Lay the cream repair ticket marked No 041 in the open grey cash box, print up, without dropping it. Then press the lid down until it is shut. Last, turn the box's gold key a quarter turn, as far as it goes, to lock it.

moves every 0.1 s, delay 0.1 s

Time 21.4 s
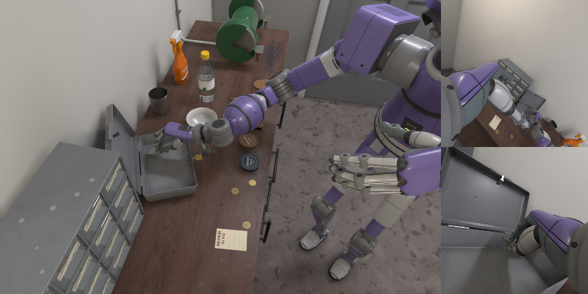C550 R450699413438578494424443531004t515537624i522555625m504556624r488554622e553670461 L555589325447544573580499560096t515512623i521394624m504394625r487393622e645626285

R501511492511491490500t500494500r500509500
R502511492510492491500
R503509492508493494500m500501500
R504507492506496496500
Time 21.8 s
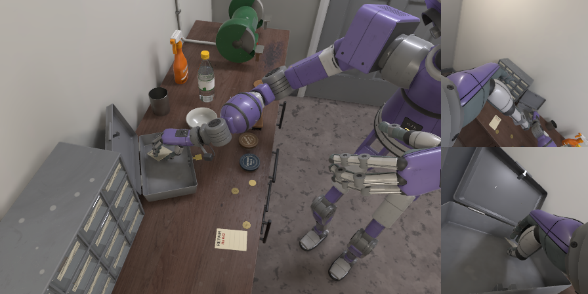C550 R451704410450586500414450512022t515528624i522566626m504565625r488565622e550667461 L555589325447544573580499560096t515512623i521394624m504394625r487393622e645626285

R506505491503498497500
R508502491
R509501491
R507500492e500501499
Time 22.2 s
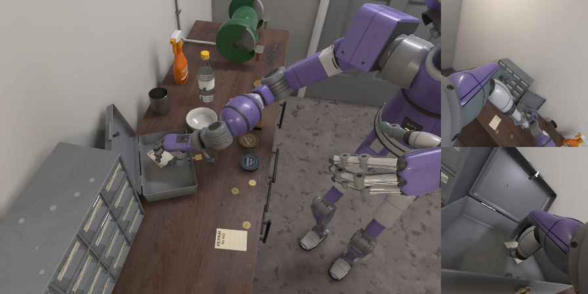C550 R454706406453588503412453506023t515528624i522566626m504566625r488566622e550668459 L555589325447544573580499560096t515512623i521394624m504394625r487393622e645626285

R505501494e499499499
Re500499500
R500500500
hold
